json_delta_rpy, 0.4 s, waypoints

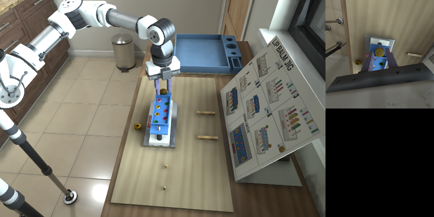R 745 -112 104, 0 -1 -100, 100 -9 0, 33. Camera 509 -675 612, 27 66 -70, 92 -40 -3

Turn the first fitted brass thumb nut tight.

{"arm": {"position": {"x": 0.4, "y": 0.1, "z": -0.8}, "rotation": {"roll": 0.1, "pitch": 0.0, "yaw": 13.0}, "grip": 0.19}}
